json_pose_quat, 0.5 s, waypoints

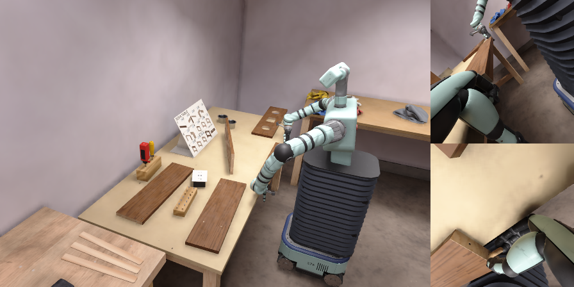R 361 -310 734, -5 98 -20, -24 -21 -95, 20, tips 13 23 104, 17 56 105, 3 55 105. L 353 281 681, -11 -27 -96, -13 96 -25, 36, tips 13 14 102, 17 -35 53, 5 -34 54. Base. Camera 117 1752 1787, 32 -82 -47, -92 -38 4
{"right": {"position": [0.361, -0.310, 0.734], "rotation": [0.624, -0.771, 0.080, 0.097], "gripper": 0.020, "thumb": [0.013, 0.023, 0.104], "index": [0.017, 0.056, 0.105], "middle": [0.003, 0.055, 0.105]}, "left": {"position": [0.353, 0.281, 0.681], "rotation": [0.064, 0.056, -0.988, 0.133], "gripper": 0.036, "thumb": [0.013, 0.014, 0.102], "index": [0.017, -0.035, 0.053], "middle": [0.005, -0.034, 0.054]}, "base": [0.000, 0.000, 0.000]}

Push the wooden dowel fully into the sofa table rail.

{"right": {"position": [0.361, -0.339, 0.736], "rotation": [0.624, -0.771, 0.083, 0.093], "gripper": 0.021}, "left": {"rotation": [0.061, 0.057, -0.987, 0.135], "middle": [0.005, -0.033, 0.054]}, "base": [0.000, -0.001, 0.000]}
